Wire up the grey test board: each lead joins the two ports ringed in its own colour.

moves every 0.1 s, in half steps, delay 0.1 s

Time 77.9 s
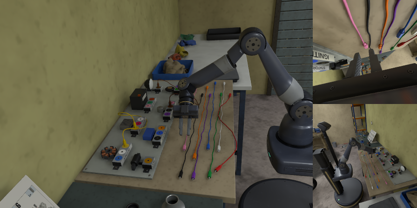C527 R514655482484564425598500479021e589568510

hold
hold
R497504487
R496508473
R493516459502500499500
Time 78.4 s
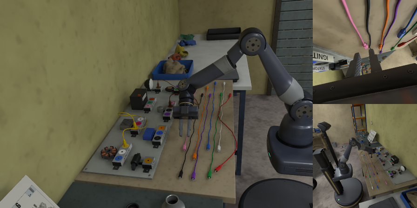C527 R513656479484564425598500480021e588569509

R489522455
R491524463
R498520481501502502500
R493512495
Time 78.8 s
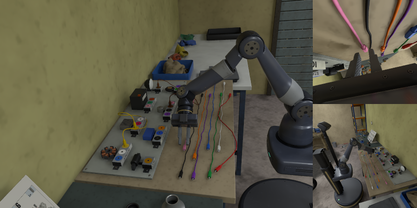C527 R511662471484565425598500479021e586571506

R487504503
R490502503
R498504501
R503502500
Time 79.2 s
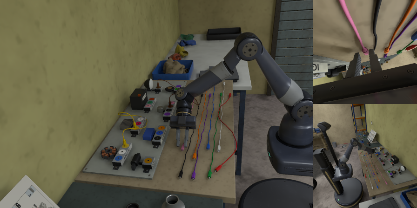C527 R509663471484565426598500479021e584572506

R503502500
hold
hold
R503498500500500500479
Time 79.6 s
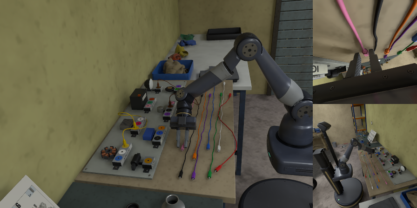C527 R509663471484565426598500479021e584572506

hold
hold
R501498502
hold
hold
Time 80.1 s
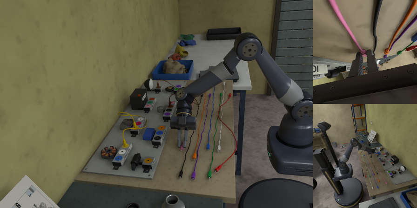C527 R509663471484565426598500479012e584572506

hold
hold
hold
R502498503
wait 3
R502482503
R502464509501498502500
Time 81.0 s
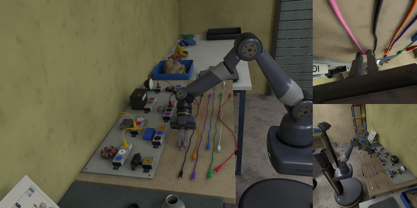C527 R509663472484565426598500479012e584572506

R503444516509492505500
R502430522516486510500
R504424530521482514500
R505428542524480514500
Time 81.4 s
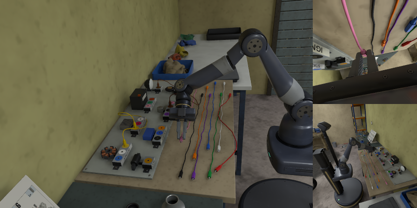C527 R509650476485570430599507486012e591566506

R506440552527480514500
R507450563527480514500
R509466569525480516500
R510476577525480516500
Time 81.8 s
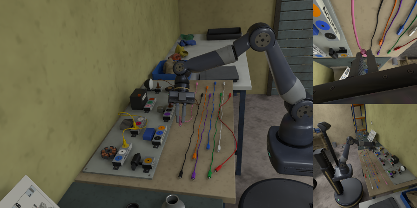C527 R510638488486581443598519504012e597563507

R511486578527480514500
R510490579527480514500
R510492577527480514500
R510492579528478516500
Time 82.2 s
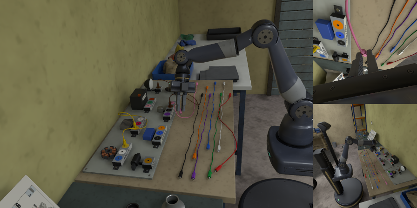C527 R512635505484589457593527523012e601561509

R508492578528478516500
R507492579525480516500
R502494576525480516500
R496494578527480514500
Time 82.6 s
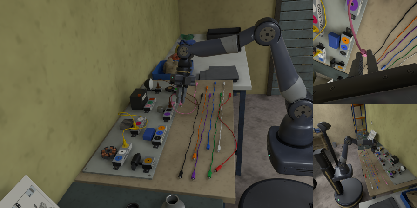C527 R513634522479594472584532543012e604560512

R490494574527482514500
R483494575528480516500
R475494571525480516500
R467496567525480516500
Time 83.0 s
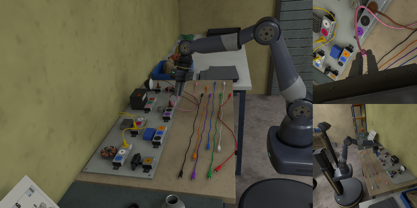C527 R510633538471595488573530562012e603561514

R456496561527480514500
R447496552528480516500
R440496543527480517500
R436498538527480517500
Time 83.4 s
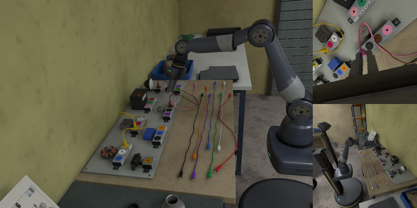C527 R500632551461592501559524577012e598564517

R432502534525480516500
R434508533525482516500
R437520530527482517500
R441532529527480517500
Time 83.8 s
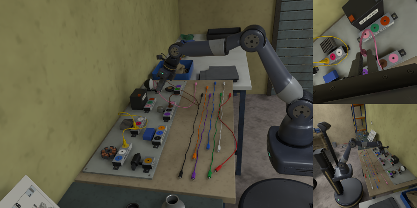C527 R487633557452587510546515587012e592569519

R452546523525480516500
R461554516523484512500
R475550507515490509500
R487536503507494505500
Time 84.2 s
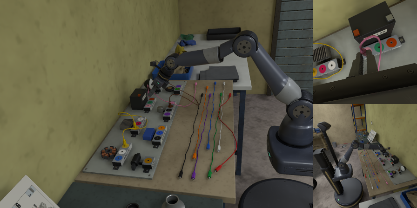C527 R474644562440578519531501595011e584575521

R497518502502498503500
R501504502
hold
R502498499
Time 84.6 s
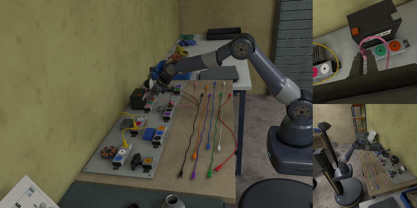C527 R473648563438576519530500596011e583576522

hold
hold
hold
R502496499
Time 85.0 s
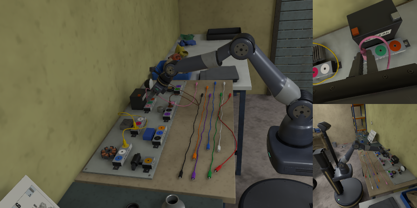C527 R473648563438576519530500595011e583576522

hold
hold
hold
R500508500501500502500
R498518501
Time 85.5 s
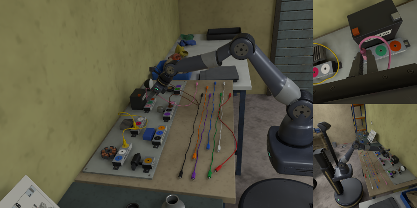C527 R473648563438576519530500595011e583576521

R498522501501498502500
R498516501
R501510502
R503508500
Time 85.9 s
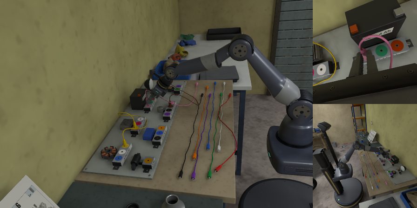C527 R472652563437576519529500596011e582578522

R503508500
R500508500
R500510500
R500516500
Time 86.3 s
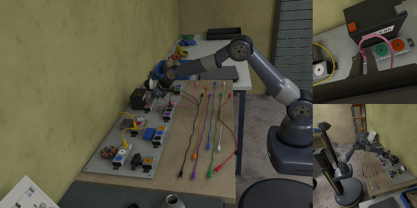C527 R472653563437575519529500596011e581578522

R502522499
R502528499
R503526500
R503530500
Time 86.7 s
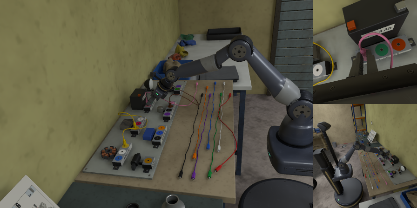C527 R472655563436574520529500596011e581578522

R503526500
hold
hold
R502528499
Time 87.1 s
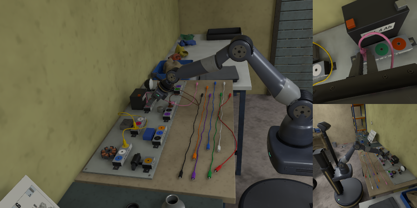C527 R472655563435573520529500596011e581578522

R502530499
hold
hold
R503528500
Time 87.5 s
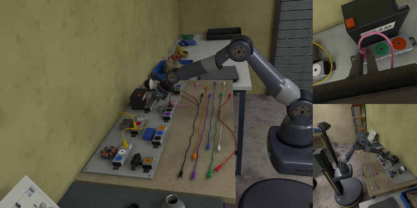C527 R472656563435573520529499596011e581578522

hold
R503524500
R502510499
R502498499
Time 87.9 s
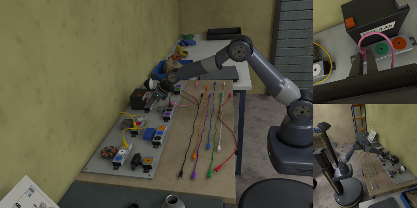C527 R472656563435574520529500596011e581578522

R502494499
hold
hold
R503494500500500500510
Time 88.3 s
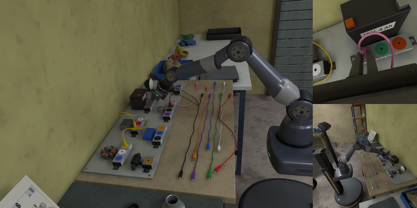C527 R472656563438576519529500596011e581579522

hold
hold
hold
R506494498
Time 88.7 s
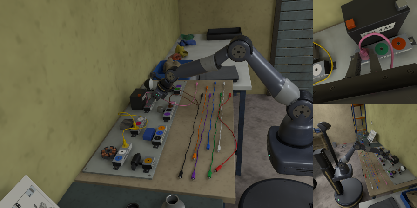C527 R472655563438576519529500596021e581578522

R515482496
R526468494502498499500
R536458494505494493500
R543454496509488485500
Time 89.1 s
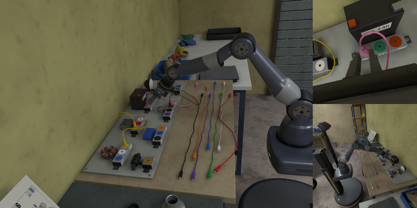C527 R477649562439577519527497596021e586574521

R545454502511482478500
R546456509514478473500
R548460518514478473500
R547464527514478473500
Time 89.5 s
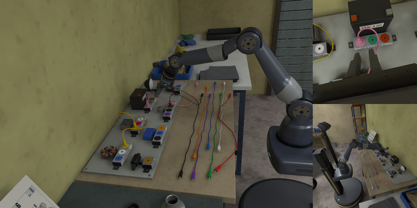C527 R487640564450585519510484598021e591570520

R546470535516478472500
R546476538517478473500
R545482541516478475500
R547486542514478473500
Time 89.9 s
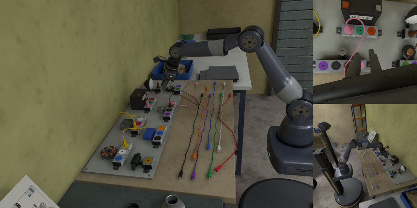C527 R497635572465591522489472595021e592569522

R548490541516478472500
R549492542516478472500
R548494541516478475500
R547496542516478475535
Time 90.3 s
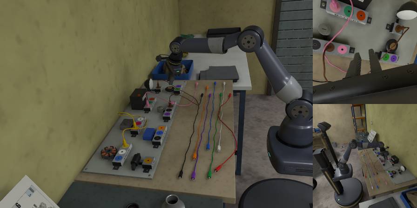C527 R506633581479594528467466588021e593570524

R547496542516478472500
R545496541516480472500
R547496539516478475500
R548496541516478475500
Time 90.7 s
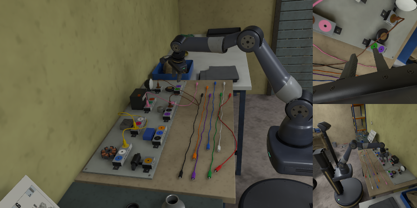C527 R516633590493593537446465577047e593570526

R547496542517478473500
R545498541516478472500
R547496539516478472500
R545498541516478475500
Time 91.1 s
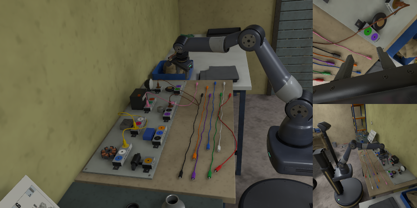C527 R526632599504588548428470562056e595569527

R545500541516478475500
R542504540516478472500
R541508542516478472500
R539512543516478475500
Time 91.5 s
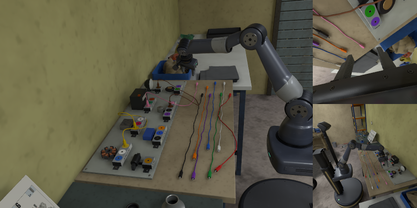C527 R535633608512580559413480545056e597569528

R539514543516478475500
R535518541516478475500
R532522541516480475500
R531524539514482476500
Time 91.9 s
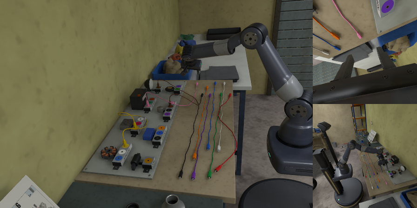C527 R543638618516570570404494529056e598569530

R525520531510486484500
R516514520505492491500
hold
hold
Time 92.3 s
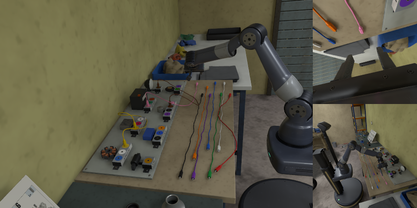C527 R546641623517565574402501522056e598570532

hold
R503510507501500502465
R506522513
R506536521
R507544525500502500500
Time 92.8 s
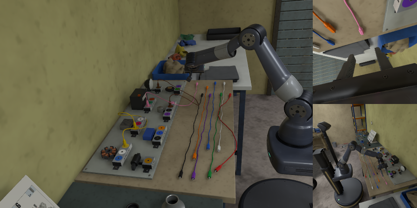C527 R547644625517564575402500522039e596571534

R510548528
R510546528503502500500
R507548525
R506548523
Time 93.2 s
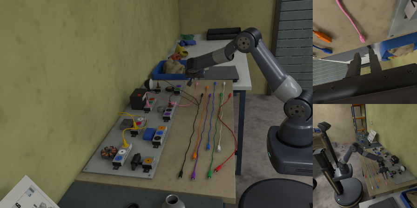C527 R548655631518564575403500523021e593577540

R505538516
R505526509
R502514503
hold
